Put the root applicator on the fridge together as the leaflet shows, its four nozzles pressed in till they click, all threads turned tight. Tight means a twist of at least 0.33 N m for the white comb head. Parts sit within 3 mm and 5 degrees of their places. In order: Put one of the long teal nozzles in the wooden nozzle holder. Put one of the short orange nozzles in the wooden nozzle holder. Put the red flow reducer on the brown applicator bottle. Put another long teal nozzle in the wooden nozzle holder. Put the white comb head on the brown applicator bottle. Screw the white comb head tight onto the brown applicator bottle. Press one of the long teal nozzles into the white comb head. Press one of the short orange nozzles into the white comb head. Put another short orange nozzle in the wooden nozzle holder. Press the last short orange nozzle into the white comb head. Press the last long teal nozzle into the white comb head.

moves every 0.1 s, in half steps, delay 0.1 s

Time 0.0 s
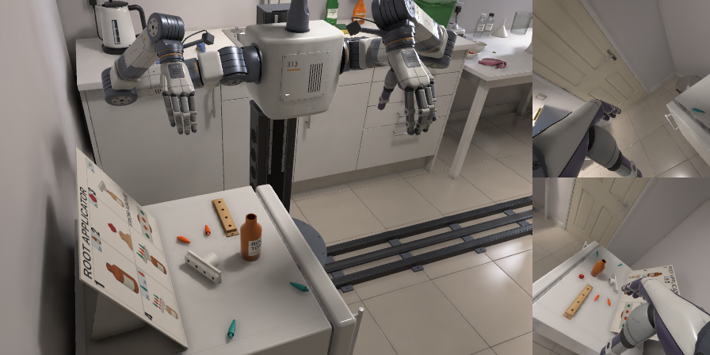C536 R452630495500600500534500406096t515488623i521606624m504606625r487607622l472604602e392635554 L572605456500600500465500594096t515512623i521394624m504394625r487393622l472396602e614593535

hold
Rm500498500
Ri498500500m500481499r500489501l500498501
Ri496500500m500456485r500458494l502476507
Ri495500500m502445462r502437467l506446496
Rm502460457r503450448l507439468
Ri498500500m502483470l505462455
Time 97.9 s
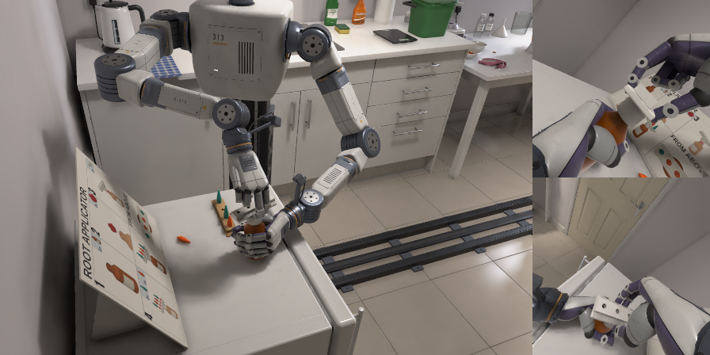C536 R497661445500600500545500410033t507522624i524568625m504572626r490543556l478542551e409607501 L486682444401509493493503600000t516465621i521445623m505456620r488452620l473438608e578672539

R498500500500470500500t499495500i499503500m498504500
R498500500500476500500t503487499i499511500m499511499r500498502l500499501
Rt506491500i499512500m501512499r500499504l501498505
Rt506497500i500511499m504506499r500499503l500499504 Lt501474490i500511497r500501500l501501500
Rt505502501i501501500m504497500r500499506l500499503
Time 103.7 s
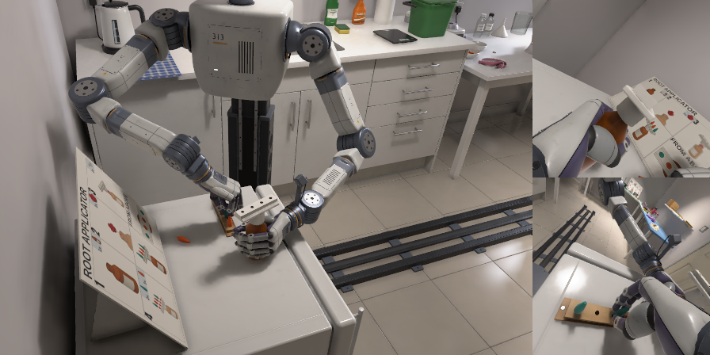C536 R477688476500600500600500502004t515536624i524554625m506556625r491540560l479539555e385628515 L486682444401506491491505599000t516465621i520445623m505456620r488451620l472438608e575674542

R522434482
R533416471i498494498r499501498l500501498
R543408464
R550406457e553448461
R554410455t500513496r500501499l500501499
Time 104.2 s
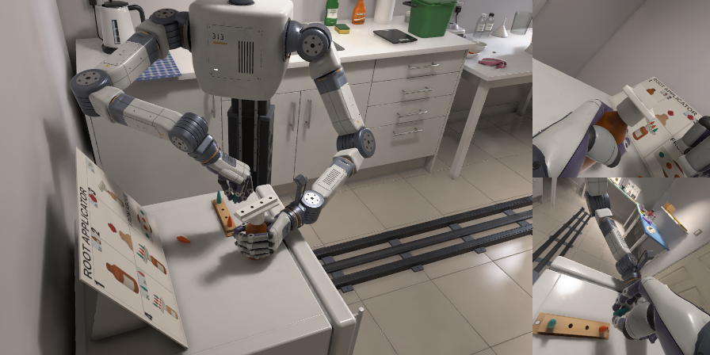C536 R486668469500600500600500502005t515535624i524554625m506556625r490541558l479541552e393619508 L486682444401506491491505599000t516465621i520445623m505456620r488451620l472438608e575674542

R558414451
R562420448
R563434446r500501499
R562452448
R552476457t501516495i498493497m499491496r500502499e571476485
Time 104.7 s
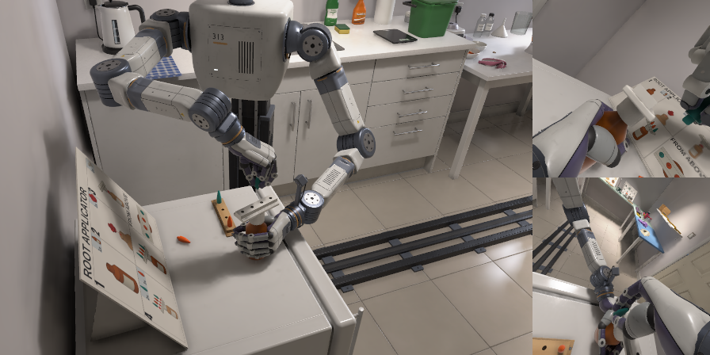C536 R501650457500600501600500503005t515535624i524554625m506556625r490542556l478541551e412609501 L487682444401506491491505599000t516465621i520445623m505456620r488451620l472438608e575674542

R537500468t501518494i498492497m499490496e551480491
R518516482498500500500t501519493i498491496m499489495e526486496
R505520491t500513496i498494498m500492496e506492499
Re498500500
R498506498
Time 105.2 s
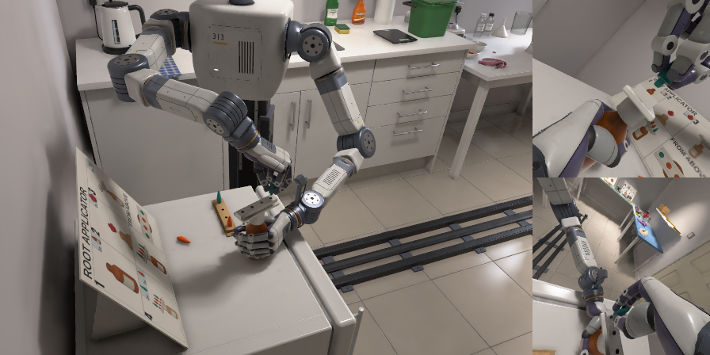C536 R506652453500600500600500503004t515536624i523554625m506556626r490543556l478541551e419606500 L487682444401506491491505599000t516465621i520445623m505456620r488451620l472438608e575674542

hold
hold
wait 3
R500502498502500498500
R500504498506500495500
R498506498507500493500
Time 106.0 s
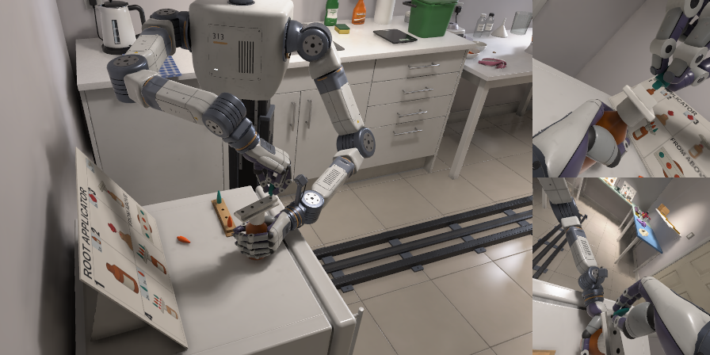C536 R506652453501600501600499503004t515535624i523554625m506556626r490543556l478541551e419607500 L487682444401506491491505599000t516465621i520445623m505456620r488451620l472438608e575673542

R498508498507500491500
R498510498
R500510498
R502510498
R502512498
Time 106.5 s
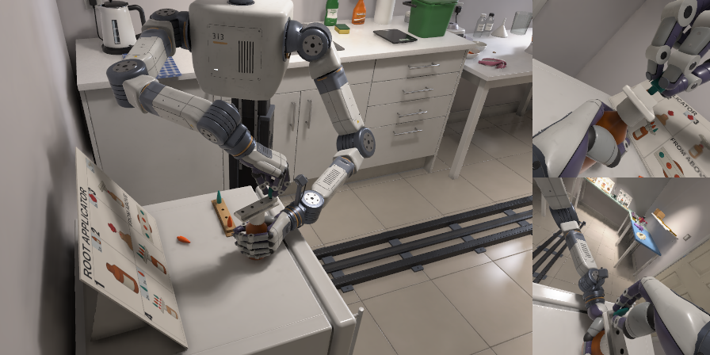C536 R506654453505600504600495502004t515535624i523554625m506556625r490543556l478541551e418610500 L487682444401506491491505599000t516465621i520445623m505456620r488451620l472438608e575673542

R500514498
R500518498t500515495i499493497m500491496
R500522498t500517493i498492496m500490495
R500524498t501519492i498491496m500489494
R500522498t501519493i498492497
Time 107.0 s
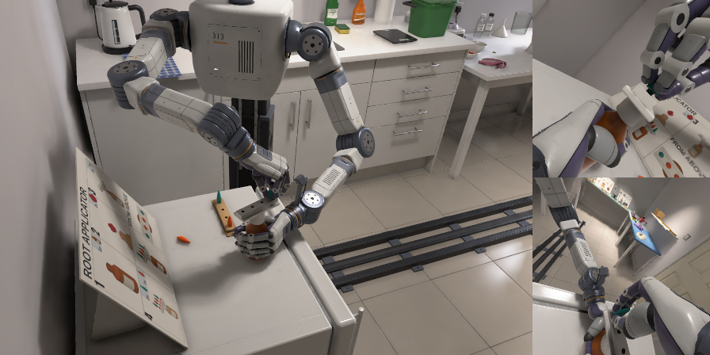C536 R506656453506600504600494502004t514535624i523553624m506556625r490543556l478541551e418611500 L487682444401506491491505600000t516465621i520445623m505456620r488451620l472438608e575674542

Rm499489495 L500508498
R500508498
R500504498
R500500498
R500498498
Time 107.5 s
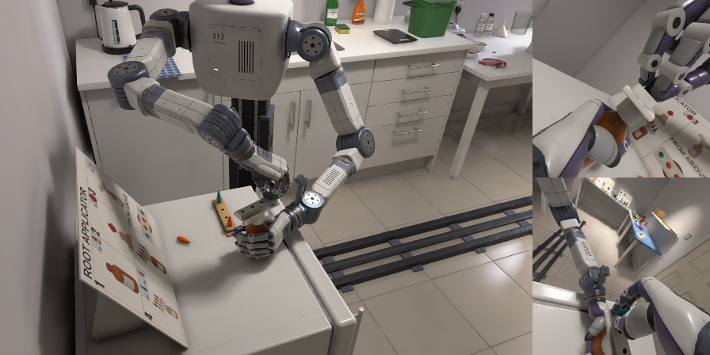C536 R506656453505600504600495502004t514536624i524553625m506556625r490543556l478541551e418611500 L487682444401506491491505600000t516465621i520445623m505456620r488451620l472438608e575674542

hold
Rt501512496i498495498m500491496
hold
Lt500476491i500512496r500502499l501503499
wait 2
R500502498t501507498i500497499m500495498 Li499511497
Rt500501500i500499500m500499500
R500504498t500498500i500502500m500502500
Rt500496500i500504500m500504500
Rt500490500i500513500m500512499r500499502l500499502
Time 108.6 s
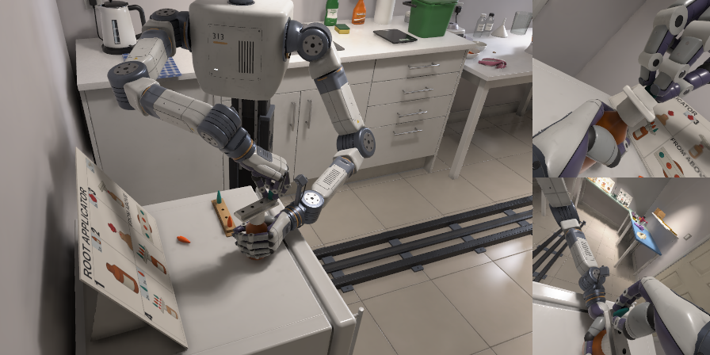C536 R506656453505600504600495503008t514533624i524555625m507558626r490543556l478541551e418611500 L487682444401506491491504599001t516465621i522443624m505456620r487451620l473439608e575673542

Rt500489500i500514500m500512499r500497503l500499504
Rt501490500i500509500m500506500r500499505l500499503
R500500498t501492500i500502500r500499503l501499505
R500492498r500500502
R500480498t500502500r500500502l501499504
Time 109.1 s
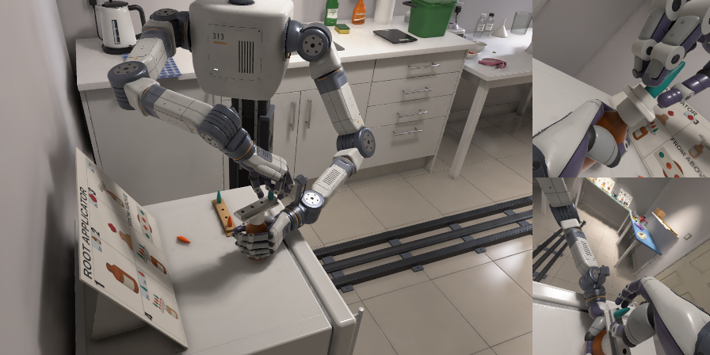C536 R506656453505600504600495503032t515521624i524568625m507568626r490541561l479540557e418611500 L487682444401506491491504599001t516465621i522443624m505456620r487451620l473439608e575673542

R500466498t500505500r500500502l500500502e500476496 Li499513495l500501500
R500458498t500506500r500500502e500470496
R500456498r500500502e500462496
R502460498r500500502e500462498
R500474498e500472498
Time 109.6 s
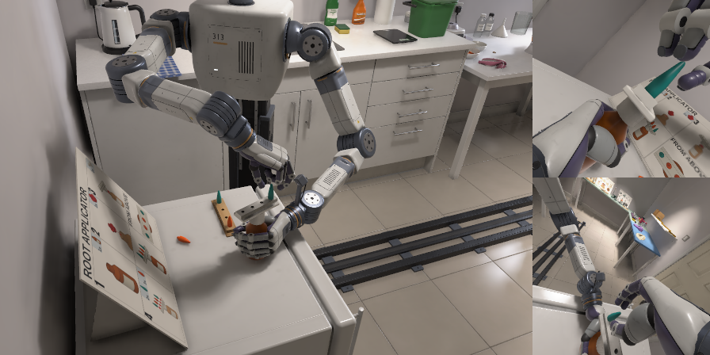C536 R506647453505600504600495503026t515526624i524567625m507568626r490541564l478539559e418603500 L487682444401506491491504600000t516465621i522445623m505456620r487451620l473438608e575673542

Rr500500502e498486500
Rr500499501
hold
hold
R490494505500504500500t500499500i500501500
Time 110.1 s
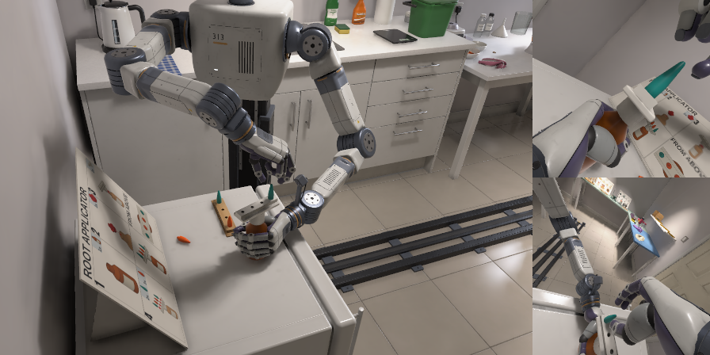C536 R506644453505600504600495503026t515526624i524567625m507568626r490540566l479539559e418602500 L487682444401506491491504600000t516465621i522445623m505456620r487451620l473438608e575673541

R479490512500508502500
R458496522498516502500
R445514531498522502500
R437546536500526502500
R437572538500528504500e414506526
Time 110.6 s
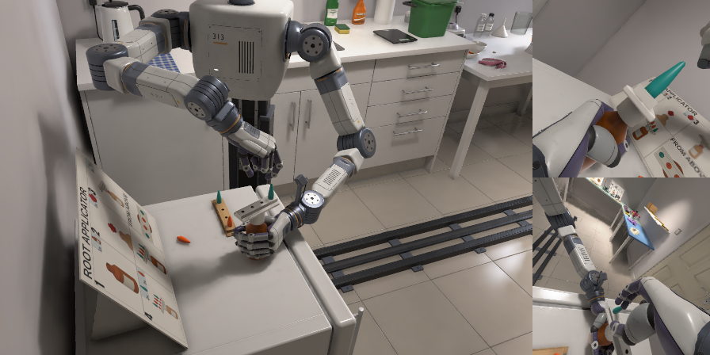C536 R496646459504600502599496488028t515525624i524568625m507568626r490540566l479539559e402601503 L487682444401506491491504600000t516465621i522445623m505456620r487451620l473438608e575673541

R443594533500530504500e428510527
R450600529498530504500e444512523
R460608524498530504500e458522520
R466612521498530504500e471524515
R473606517498526502500e485530509
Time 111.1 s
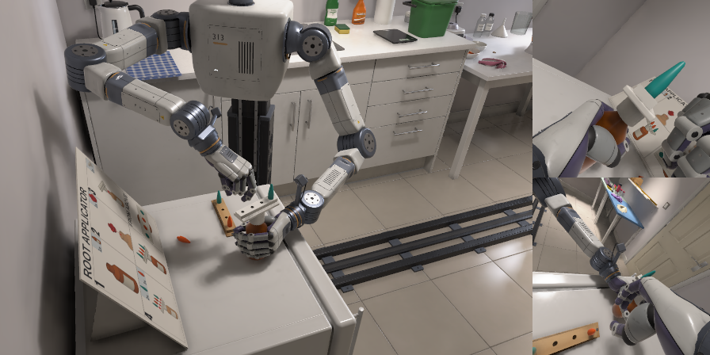C536 R484671466501600501593499463028t515525624i524568625m507568626r490540566l479539559e389605508 L487682444401506491491504600000t516465621i522445623m505456620r487451620l473438608e575674541

R479598514500522502500e493536507
R487578507500514502500e498534504
R492562503500508502500
R498544498
R500532498
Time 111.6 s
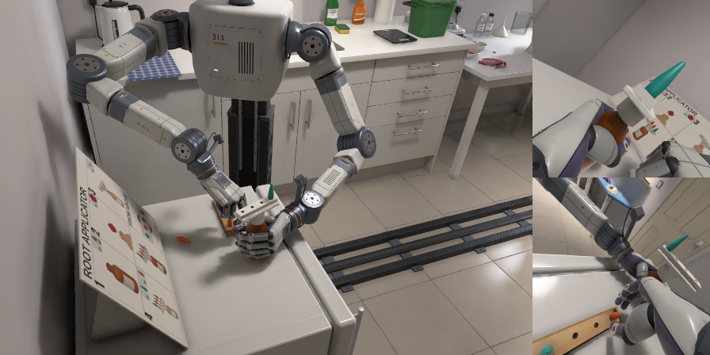C536 R480690468500600501588500453028t515525624i524568625m507568626r490540566l479539559e388613509 L487682444401506491491504600000t516465621i522445623m505456620r487451620l473438608e576674541

R500518498
hold
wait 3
R498500500t500504500i500495500m500494499
hold
R498500500i500495500m500495500
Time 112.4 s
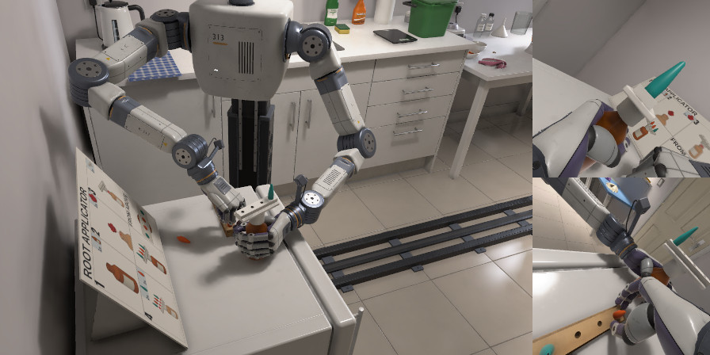C536 R480692468500600500588500453023t515527624i524566625m507565625r490540566l479539559e388614509 L487682444401506491491504600000t516465621i522445623m505456620r487451620l473438608e576674541

Rt500503500i500495500m500496500
Rt500503500i500495500m500496500
Rt500503500i500495500m500495500
Rt500503500i500495500m500495500
Rt500503500i500495500m500495500
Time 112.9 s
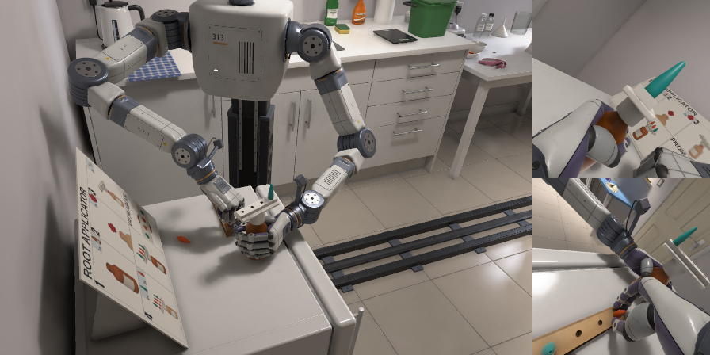C536 R480692468500600500588500453011t515532624i524558625m507558625r490540566l479539559e388614509 L487682444401506491491504600000t516465621i522445623m505456620r487451620l473438608e576674541

Rt499504500i500495500m499500500 Li498511497r501502499
Rt499499500i500494500
Rt500507498i499497499m499495498
Rt501513496i498495497m500491496r500500497l500500497 Li499514495r501504498
R500498498t502515495i498496497m500491496l501500497
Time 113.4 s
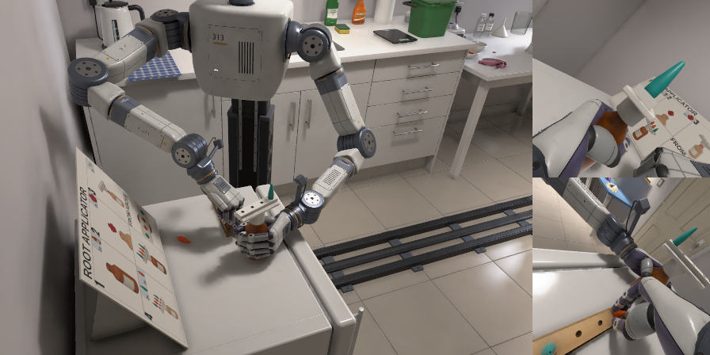C536 R480692468500600500588500453006t515533624i524553626m506556625r490540566l479539559e388614509 L487682444401506491491504600001t516465621i521443624m505456620r488452619l473438608e575674541

R502492498t502515495i499494497m500491496r500500497
R504480498r500500497l501501498
R502466498t500514496l500500498 Lr500501499
R502446498500502500500r500500497l500500498
R502426496500504500500r500500497l500500498e492452499
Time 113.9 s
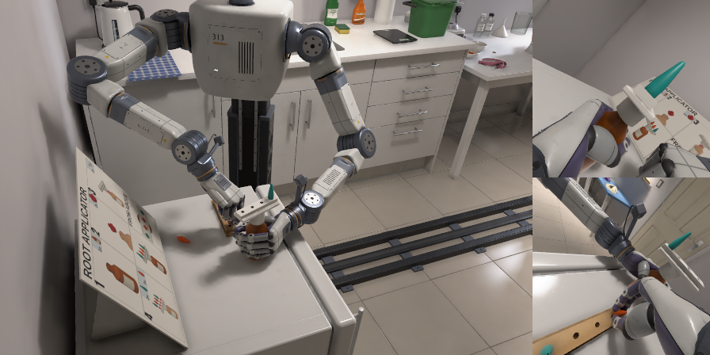C536 R480687468500600500588500452005t516535624i524553625m507556625r491540561l479540555e387610509 L487682444401506491491504599000t516465621i521444623m505456620r489453618l473438608e575674541

R511408489500506500500e498440496 Lr500500501
R520398480500508500500r500501498l500501498
R533400469502508500500
R542402458500508500500 Lt501476491r500503499
R548406451500508500500r499501499l500501499
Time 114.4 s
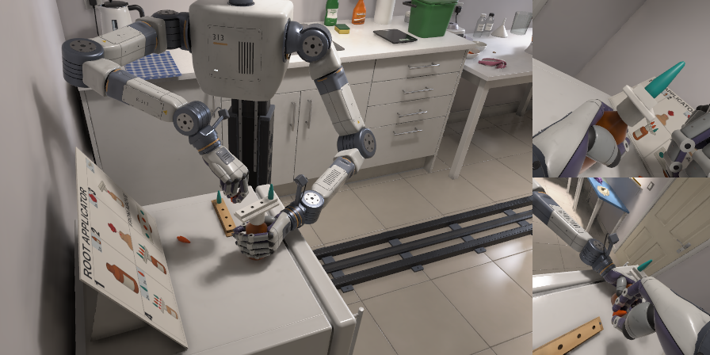C536 R485664464500600500585500447005t516535624i524553625m507556626r491541558l479541552e391597507 L487682444401506491491504599000t516465621i521444623m505456620r488452619l473438608e575674541

R550414451500506500500e554458481
R551434447500506500500e562466480 Lr500501500
R553460447500506500500r500501499
R544496456500506500500t500515495m499490496 Lr500499500
R533518467r500502499
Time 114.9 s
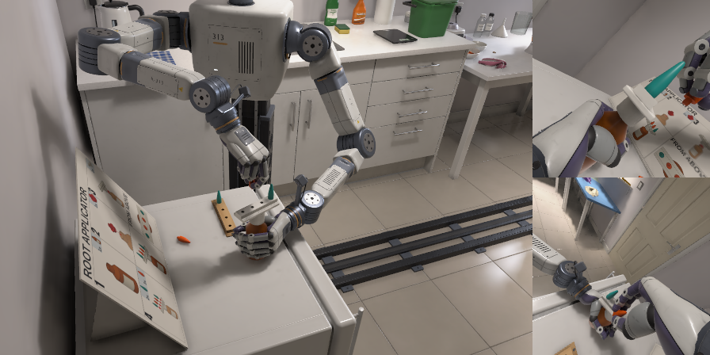C536 R497647452500600500582500443005t516535624i524553625m507556626r490542556l478542551e406592502 L487682444401506491491505599000t516465621i521444623m505456620r488452620l473438608e575674541

R516530480t500517494i498493498m498489495 Lr500501499
R507526491t500514495i498495498m498490495 Lt500476491r501503499
R500516496
hold
R500502498
